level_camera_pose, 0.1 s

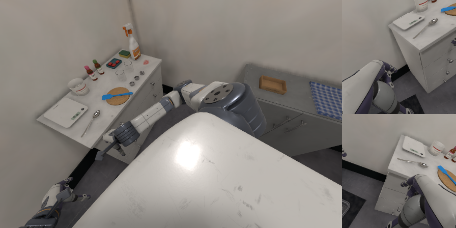R -281 572 160, -13 97 -21, -85 0 53, 72, tips 15 -12 123, 15 106 124, 6 44 75, -10 40 66, -22 39 59. L -389 571 -10, 14 97 22, 85 0 -53, 72, tips 15 12 123, 15 -106 123, 6 -43 74, -10 -41 66, -21 -39 59. Base. Camera 764, 0 85 53, 100 0 0
R430643290487597479415500553072t500500500i500500500m500500500r500500500l500500500 L403643247514597522585500447072t500500500i500500500m500500500r500500500l500500500 B500500500

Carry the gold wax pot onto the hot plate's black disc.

R430643290486597479415500553072m500499500 L403643247513597522585500447071r500500499 B485562514
